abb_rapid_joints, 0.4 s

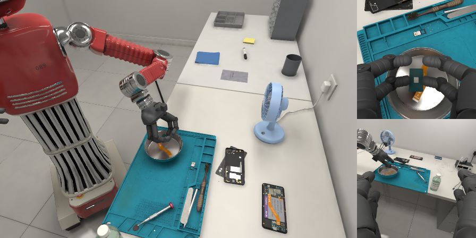R joints 40 14 3 139 67 -90 77, 477 -95 309, 53 82 -22, 85 -51 15, 126, tips 18 -74 147, 18 74 147, -18 74 147, -18 -74 147. L joints 44 60 -34 123 -144 93 -25, 559 390 84, 56 26 -79, 41 -91 -1, 14, tips 18 15 131, 18 -14 131, -18 -17 131, -18 17 131. Torso joints 310. Camera 1057 169 701, -64 34 -69, 49 87 -3
T_ROB_R: MoveAbsJ [39.7,13.7,3.5,138.9,67.5,-90.1,77.0], vmax, fine, tool0;
T_ROB_R: g_MoveTo 126.1;
T_ROB_R: Set_thumb [18.4,-73.8,146.7];
T_ROB_R: Set_index [18.4,73.6,146.7];
T_ROB_R: Set_middle [-18.4,73.6,146.7];
T_ROB_R: Set_ring [-18.4,-73.6,146.7];
T_ROB_L: MoveAbsJ [43.8,60.0,-33.8,122.6,-144.3,92.6,-25.3], vmax, fine, tool0;
T_ROB_L: g_MoveTo 13.8;
T_ROB_L: Set_thumb [18.4,15.4,130.7];
T_ROB_L: Set_index [18.4,-14.5,130.6];
T_ROB_L: Set_middle [-18.4,-16.9,131.1];
T_ROB_L: Set_ring [-18.4,16.9,131.1];
Set_torso [310.3];

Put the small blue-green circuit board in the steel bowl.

T_ROB_R: MoveAbsJ [39.6,13.6,3.5,138.9,67.5,-90.1,76.9], vmax, fine, tool0;
T_ROB_L: MoveAbsJ [38.8,57.4,-36.0,120.8,-150.2,87.1,-24.9], vmax, fine, tool0;
T_ROB_L: Set_thumb [18.4,15.3,130.7];
T_ROB_L: Set_index [18.4,-14.7,130.8];
T_ROB_L: Set_middle [-18.4,-4.9,125.1];
T_ROB_L: Set_ring [-18.4,4.9,125.1];
